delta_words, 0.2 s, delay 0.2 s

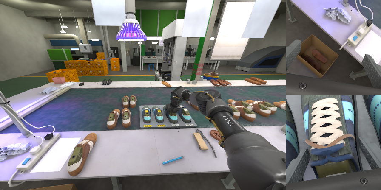R 257 549 739, -1 92 40, 100 0 4, 88. L -620 306 46, -42 62 66, 82 -6 57, 110. Base. Head -24 26. Camera 578, 0 44 90, 100 0 0

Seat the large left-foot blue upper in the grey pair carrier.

R up 39 near 11 L right 0 B500500500
